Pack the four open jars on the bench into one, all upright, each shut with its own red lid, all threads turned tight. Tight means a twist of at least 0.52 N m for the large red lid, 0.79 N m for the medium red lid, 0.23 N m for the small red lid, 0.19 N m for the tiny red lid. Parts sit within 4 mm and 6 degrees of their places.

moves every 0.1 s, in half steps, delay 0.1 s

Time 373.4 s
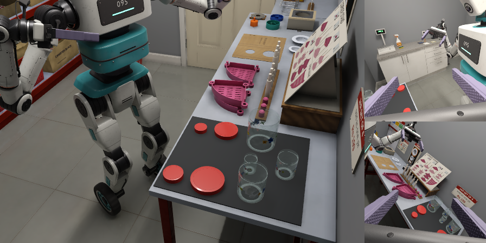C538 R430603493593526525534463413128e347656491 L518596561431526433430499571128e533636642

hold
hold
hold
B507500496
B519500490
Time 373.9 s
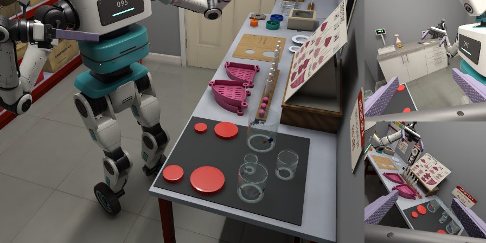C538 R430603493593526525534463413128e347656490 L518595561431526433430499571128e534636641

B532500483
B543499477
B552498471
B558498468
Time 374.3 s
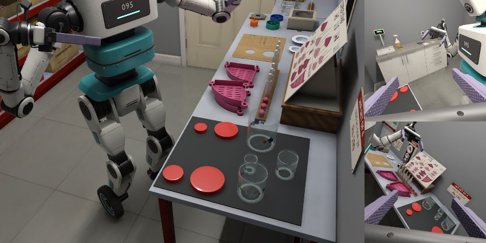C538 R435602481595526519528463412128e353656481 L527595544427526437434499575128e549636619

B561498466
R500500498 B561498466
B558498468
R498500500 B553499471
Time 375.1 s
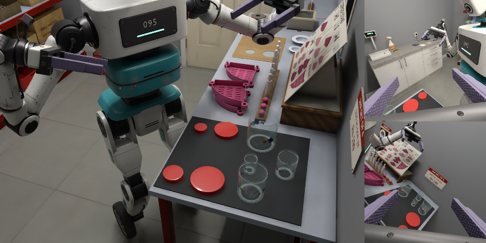C538 R445603443596526503513463408128e364656460 L546595489417526451449498586128e581636563

R501498504
hold
hold
hold
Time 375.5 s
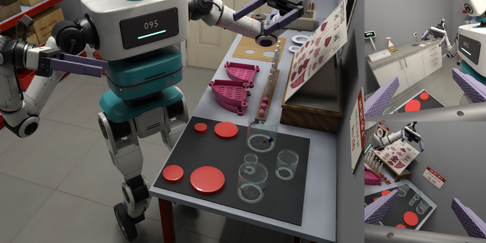C538 R445603443596526502512463408128e364656460 L547595488417526451449499586128e581636563

hold
hold
R509518484505502503460 L488528500518496497460
R523538468511502506460 L475560498535490494460
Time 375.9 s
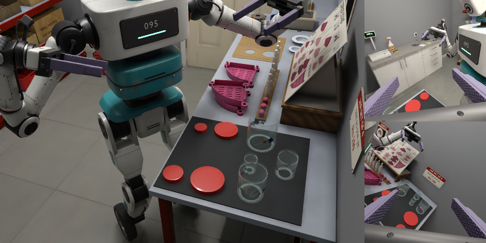C538 R445603442596527502512463408128e364656460 L546596488417527451449497586128e581636564

R529550456516504507460 L465586496549484491460
R532558450518506509500 L459602497559478490460
R533562447518506509460 L457608499563472489477
R535560447518508511470 L460608501561470487500
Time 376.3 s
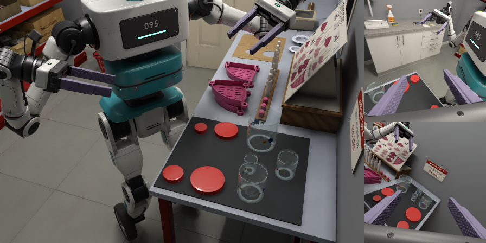C538 R453617431594533504511477403082e364657461 L537619487428555457434465566088e582630574

R535560447518508511500 L460608501558466486500
R533560447516508511500 L460606501556462484500
R533560447516508509500 L460604503551458481500
R533558447516508509500 L462606503549456479500
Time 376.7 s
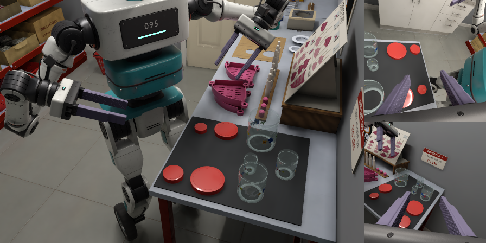C538 R460628421592539504508490401070e365656458 L529640487444577468417454532071e584624572

R529550456514508508500 L462604503547454479500
R521536468511506506500 L462602505543450478500e489554404
R509518482 L463602509538448475500
R501504494500502502500 L461600511536448471500e471548395
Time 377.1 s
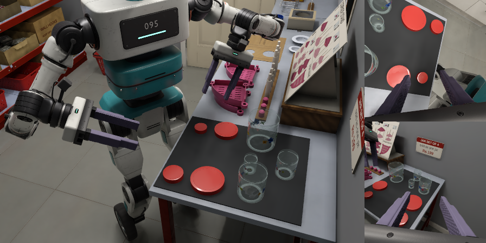C538 R466638412590544504505500400070e367655455 L520664488468593482407465485071e582635552

L462596517531448470500e472528399
R500500500500502500500 L465590522525450471500e474512409
L474572523518460476500e475508429
L483550519511472482500e479506451
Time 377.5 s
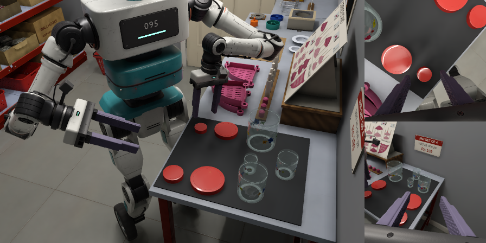C538 R466638412590544503504500400070e366655455 L512685492494600496416493446071e576639532

L492528514506484491500e490502475
hold
hold
hold
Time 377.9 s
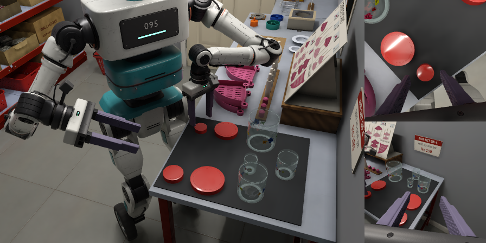C538 R466638412590544503503500400070e366655455 L511690494500600500422500438071e575639529

L498520500e505496505
L498540502e507492507
L500542502e506498509
L500534500500500500460
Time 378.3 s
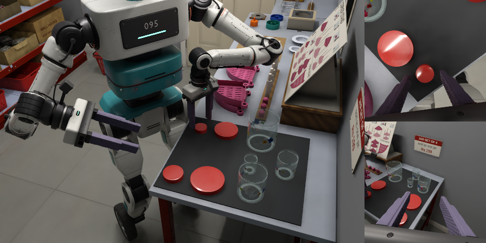C538 R466638412590544503504500400070e366655455 L511695495500600500422500438071e576639530

L500518500500500500460
L500506500500500500460
L500500500500500500460
L500500500500500500490
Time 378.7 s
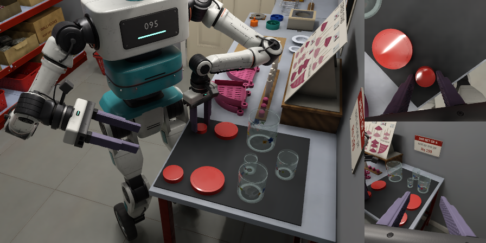C538 R466638412590544503504500400070e366655455 L511699495500600500422500438048e576640531

L500500500500500500490
L502496498498498500490
L509480482494484499500
L518462464486468499500
L532454439472454501500
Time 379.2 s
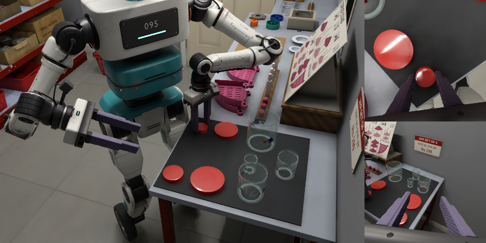C538 R466638412590544503504500400070e366655455 L513694491501600495430497429047e576638531

L545454419458446501500
L552456414454442504500
L552458414455442510500
L556462413466440516500
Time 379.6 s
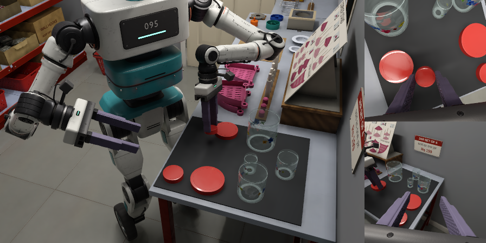C538 R466638412590544503504500400070e366655455 L522685475506594468462472412047e580637539

L560466414480438522500e502494502
L562468416494436523500e499490474
L561470418507434525500
L561476422517434525500
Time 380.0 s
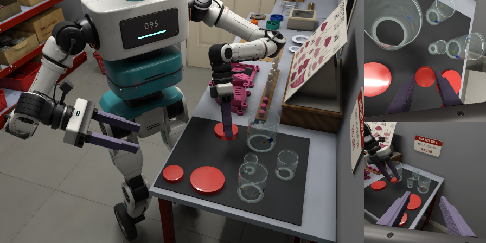C538 R466638412590544503503500400070e366655455 L536678456509592461512460409047e579635533

L558480429521436525500
L545488443513448518500
L531496460504464509500
L519500478498482502500
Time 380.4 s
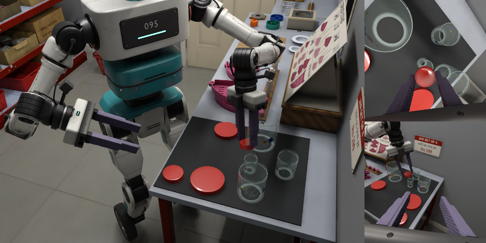C538 R466638412590544503503500400070e366655455 L547674442507597476556476421047e574634521

hold
hold
hold
hold
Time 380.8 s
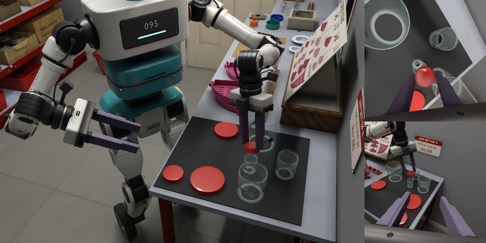C538 R466638412590544503504500400070e366655455 L548674440507597475560476424047e574634521

hold
L499514504
L497528509
L498530511
L499526508500498500500
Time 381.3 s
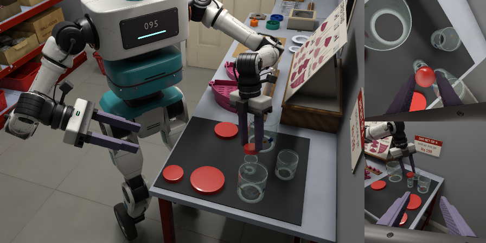C538 R466638412590544503504500400070e366655455 L548679441507597475560476424047e574636523

L499520504
L500514500
L501508496
L501504494
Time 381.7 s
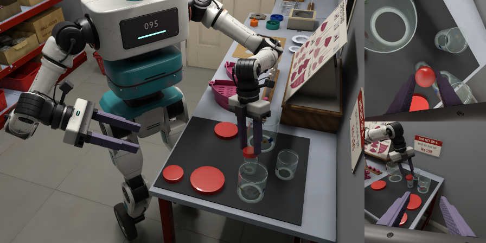C538 R466638412590544503504500400070e366655455 L548682442508597475560476424047e574637524

L501502494502500500500
L501500494504500501500
L501502494511500504500
L503506495519500505500
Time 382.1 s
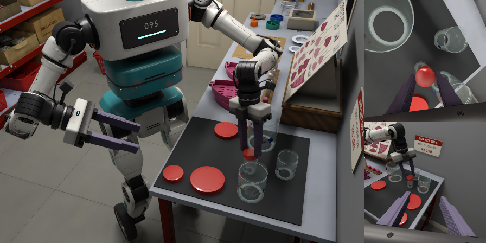C538 R466638412590544503504500400070e366655455 L548683440506598480561480423047e573636521

L503506495525500506500
L502508498526500508500
L500508498519500507500
L498510500511500504500
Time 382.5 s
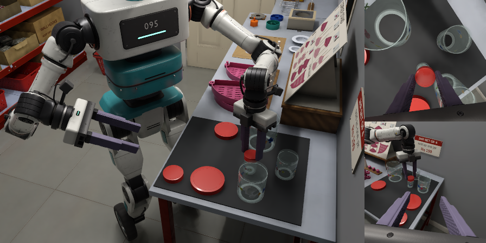C538 R466638412590544503503500400070e366655455 L549685440501600498561498421047e569634512

L498514502504500501500
L498516502
hold
L500514502
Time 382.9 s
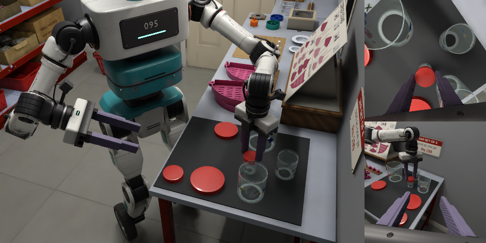C538 R465638412590544503504500400070e366655455 L548686440500600499561499421047e568634511

hold
hold
L500514502500536500500
L500514502500572500500
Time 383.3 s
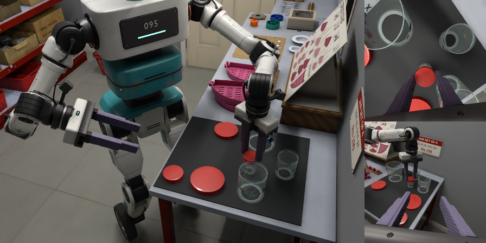C538 R465638412590544503504500400070e366655455 L548686440500600499552500415047e568633511

L500514502500594500500
L500514502500608498500
L500514502500612498500
L500514502500614500500
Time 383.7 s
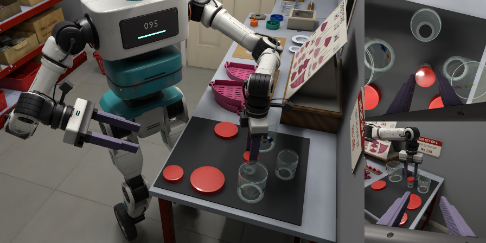C538 R465638412590544503504500400070e366655455 L548686440500600500478500403047e570629511

L500514502500614500500
L500514502500614500500
L500514502500614500500
L500514502500614500500
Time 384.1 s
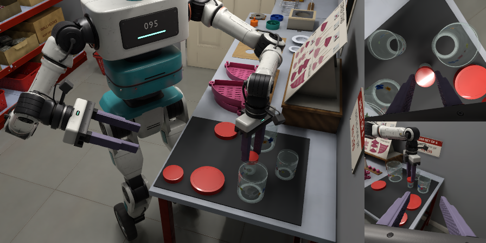C538 R465638412590544503504500400070e366655455 L548686440500600500407500464047e572625510

L500514502500614500500
L500514502500614500500
L500514502500614500500
R506502499 L500514502500614500500
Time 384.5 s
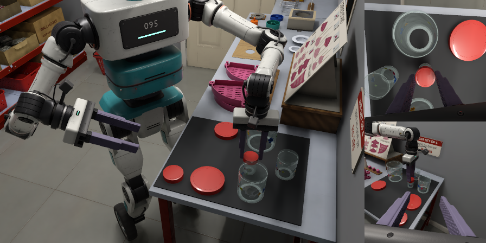C538 R465638412590544503504500400070e366655455 L548686440500600500407500537047e573622511

R527508503500500498500 L500514502500614500500
R555514511 L500514502500614498500
R580522516500500498500e543522490 L501514504500614498500
R597526519501500496500 L501514504500614500500
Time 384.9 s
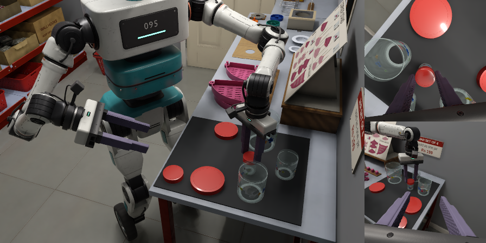C538 R479642415591542503504500400070e372658453 L548686440500600499479501598047e574620511

R605528522501500496500 L501516504502612500500
R605530522499500496500 L503510504502600498500
R605530520499500496500e573530499 L507490503502542498500
R605530522501500494500 L513462502500478500500
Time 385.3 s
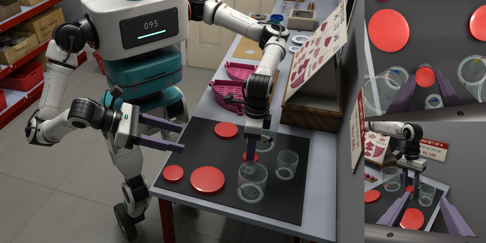C538 R500648420592540504504500400070e387663452 L548686440500600500529500596047e574618510

R604528524 L518436497500438500500
R603528522499500496500 L526428495500418500500
R603530520499500496500 L533428492500410500500
R603530522499502496500 L543432492500408500500
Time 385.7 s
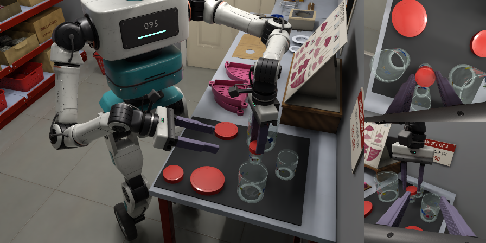C538 R523654425593537505505500400070e403667453 L554671439500600500472500596047e575611510

R603528522499502496500e581512522 L551442489500408500500
R603530522501500494500 L559452488500410500500
R605532522 L565468486500412500500
R603532520499500496500 L569482486500416500500
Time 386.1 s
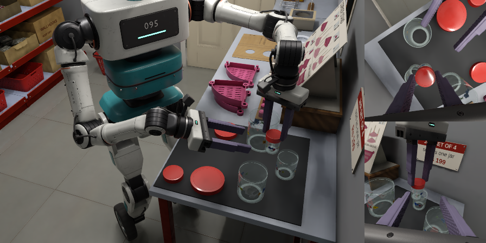C538 R546660430594533505505500400070e421668457 L567660436499600500417499556047e575606510

R603528518499502496500 L557494488500432498500
R598530515 L539500491500454498500
R590530513500500498500 L519500495500478498500
R581528508 L506500499
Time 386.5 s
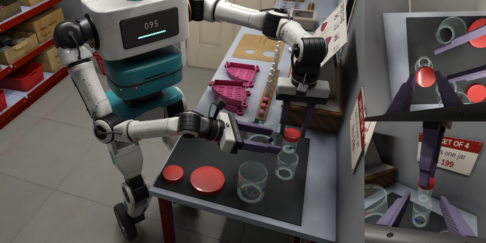C538 R568666434595531505505500400070e437664459 L576659435500600500402500521047e574605508

R567524502
R551518501 L500502500500500500500
R526512499
hold
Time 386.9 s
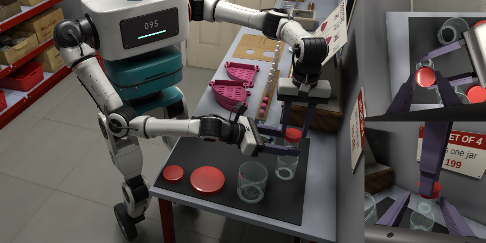C538 R579670435595531505505500400070e446660460 L576659435500600500402500521047e574605508

R500500498
hold
R500500498500502500460
hold
hold
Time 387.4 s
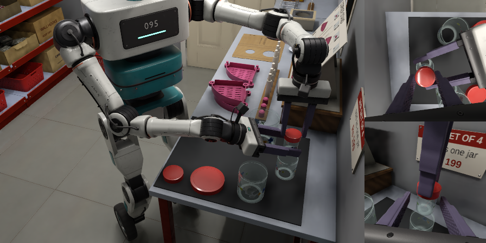C538 R579670435595531504504500400069e446660460 L576659434500600500402500521047e574605508

hold
hold
R500500502
R500500502500498500490 L500498500498504500500
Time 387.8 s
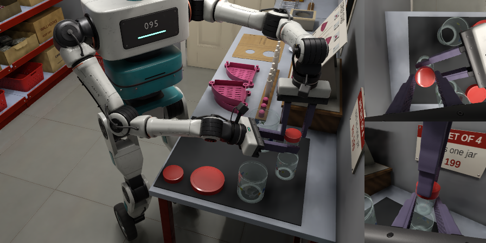C538 R579670435595531504504500400040e446660460 L576659435500600501402500521047e574605508

Re503502506 L500500500498526500500
L500500498500550500500
L500500498500558500500
L500500498498556500500
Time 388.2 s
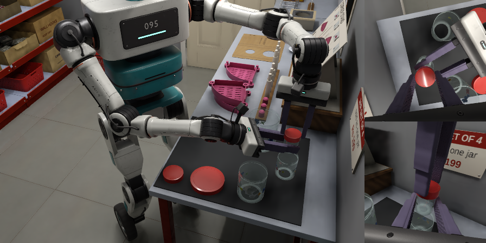C538 R579670435595531505505500400039e447660461 L576659435500600501413500550047e574605508

R500502502500500500500 L500500500498546500500
L500500500500536500500
L500498500500534500500
L498498500500534500500
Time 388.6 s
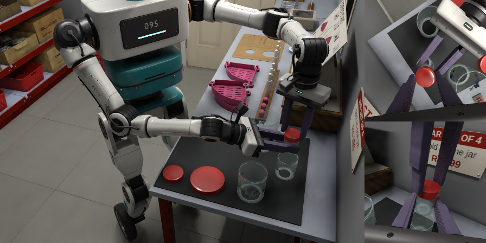C538 R579670435595531504504500400039e447660461 L576659435500600501433499574047e575604508

L498500500498526500500
L500500498498516500500
L500498498500512500500
L500498500500514500500
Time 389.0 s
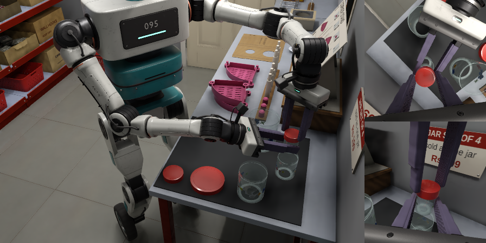C538 R579670435595531503504500400039e447660461 L576659435500600500443500582047e575604508

L498498500500514500500
L500500500500512500500
L500498498500512500500
L500498500500514500500
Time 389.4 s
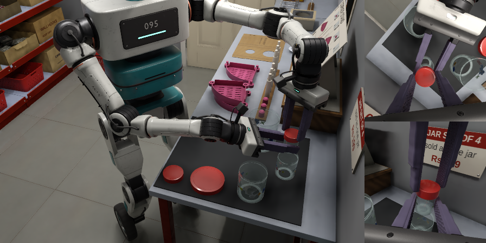C538 R579670435595531503503500400039e447660461 L576659435500600501450499587047e575604508

L498498500498514500500
L498498500500514500500
L498498498500514500500
R500500500500500500500 L500500500500498500500
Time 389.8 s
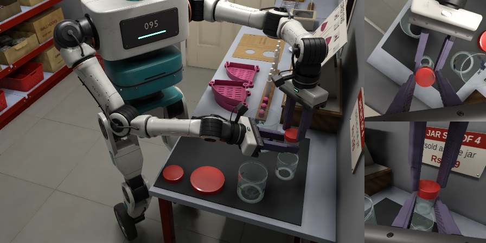C538 R579670435595530503503500400039e446661461 L576659435501600500457500590047e575604509

hold
hold
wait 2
R500500500500502500540
R500500500500502500540
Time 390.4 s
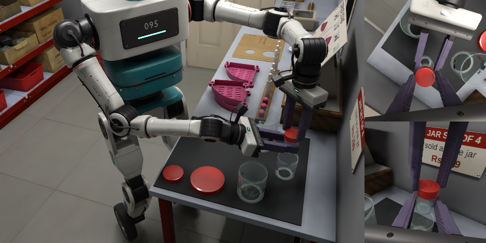C538 R579670435595530504504500400039e446660461 L576659435500600500456500590047e575604509

R502500498500502500540
R502500498500502500540
R500500498500500500520
hold
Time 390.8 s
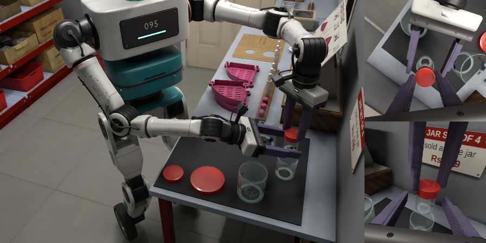C538 R579670435595531503503500400091e447660461 L576659435500600500455500589047e575604509

R498498498
R478492500
R451486499 L500502500
R426478495 L500520500498500502500
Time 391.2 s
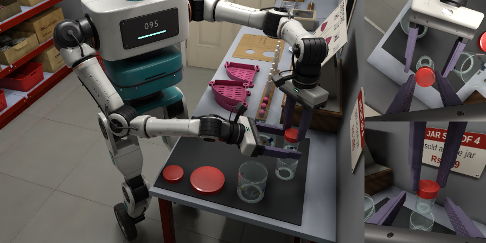C538 R576669435595531504504500400091e442663461 L576659435500600500455500589047e575604509

R409472492 L500540500
R402472487498500502500 L500556500498500502500
R402472485499500504500e429518490 L500562498
R401472481501500504500e431512490 L500556500
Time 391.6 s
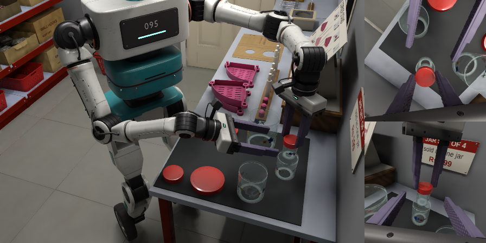C538 R553662432595532502503499400091e426669459 L576671435498600499455500589047e575610510

R401472479501498504500e428506484 L500544500
R401472479501498504500 L500524500
R401474479501500504500 L500508500
R401472479501500504500
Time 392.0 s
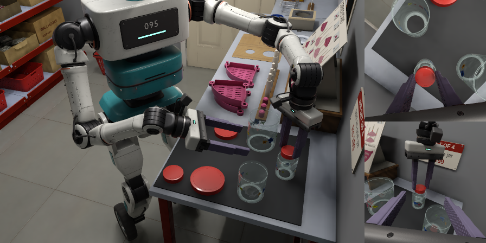C538 R533657428594535503503500400091e409669456 L576677435498600499455500589047e575612510

R401472479501498504500
R400472477501498504500
R400474477501500504500e428484493
R400472477499500504500e431482498
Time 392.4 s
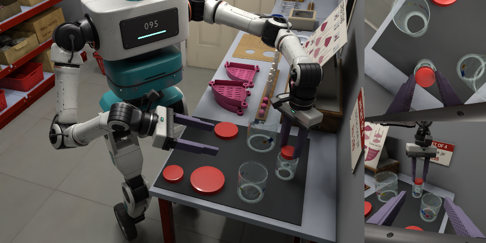C538 R508650422593538502503500400091e393666453 L576677435498600499455500589047e575613510

R401472479499498504500e431476498
R398472477501498504500e429472500
R398474477501500504500e432472504
R400472477501500504500e438472507
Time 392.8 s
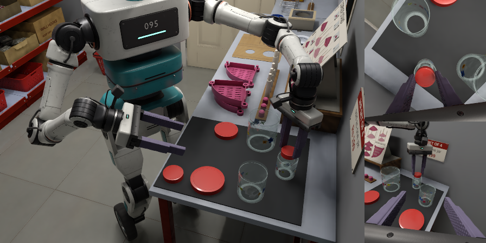C538 R486644417591541502503500400091e377661453 L576677435498600499455500589047e575613510

R400472477501500504500e443472510
R400472477501500504500e447472511
R400472477501500504500e455474510
R400472477499500504500e461474509
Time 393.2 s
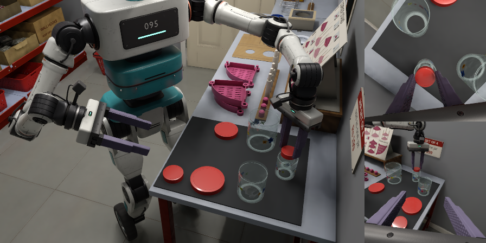C538 R467639413590544502503500400091e365655456 L576677435498600499455500589047e575613510

R405472478499500504500e467476508
R422478481
R445484487500498502500
R470490493
